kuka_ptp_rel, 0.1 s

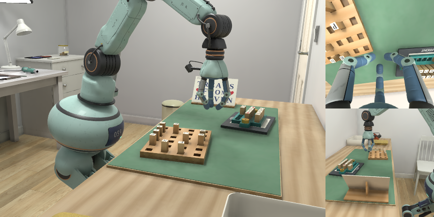R joints 21 21 89 5 59 -72, 478 -184 108, 1 0 -100, 66 75 1, 25, tips 0 -20 146, 18 10 147, -18 10 147. Torso joints 155. Base. Camera 652 -1195 345, -31 92 -24, 94 33 3

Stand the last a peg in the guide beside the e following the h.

PTP_REL {A1 2.56, A2 -0.86, A3 1.81, A4 0.40, A5 -0.73, A6 2.30}
GRIP(24.5)
